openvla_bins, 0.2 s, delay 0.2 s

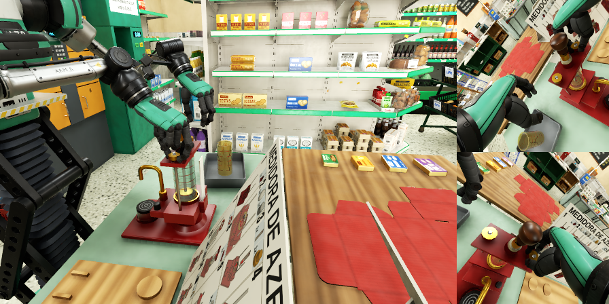R -124 4 592, 2 91 42, 98 7 -20, 12, tips 15 31 124, 25 52 123, 2 63 125, -10 41 57, -21 40 52. L -92 -96 752, 3 91 41, -79 -24 57, 44, tips 15 -17 124, 24 -76 126, 6 -76 125, -10 -40 66, -21 -39 60. Camera 1255, -1 -91 -41

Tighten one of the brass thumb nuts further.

127 129 128 129 155 142 0 128 127 130 128 128 128 128 130 130 128 128 128 128 129 127 128 128 128 128 128 128 115 128 128 128 128 128 128 128 128 128 128 128 128 128 128 128
